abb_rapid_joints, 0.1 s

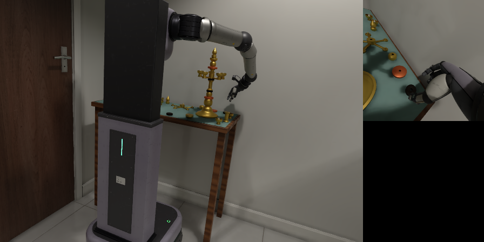R joints 89 48 43 55 -1 -41 -62, 567 -281 862, -16 35 -92, 91 42 0, 35, tips 13 7 104, 13 72 105, 5 36 62, -8 34 55. Torso joints 840. Base. Camera -958 -555 1089, 90 34 -25, 38 -92 10
MoveAbsJ [89.3,47.6,42.7,55.1,-0.5,-40.6,-62.2], vmax, fine, tool0;
g_MoveTo 35.1;
Set_thumb [12.8,6.6,104.3];
Set_index [12.8,72.1,105.3];
Set_middle [5.2,36.4,62.2];
Set_ring [-8.3,34.0,55.0];
Set_torso [839.6];
Set_base [0.0,0.0,0.0];

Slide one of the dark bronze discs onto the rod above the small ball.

MoveAbsJ [78.4,43.5,47.6,49.0,5.5,-32.5,-63.9], vmax, fine, tool0;
g_MoveTo 35.4;
Set_thumb [13.0,6.6,104.3];
Set_index [12.8,72.4,105.3];
Set_middle [5.2,36.5,61.8];
Set_ring [-8.3,34.1,54.8];
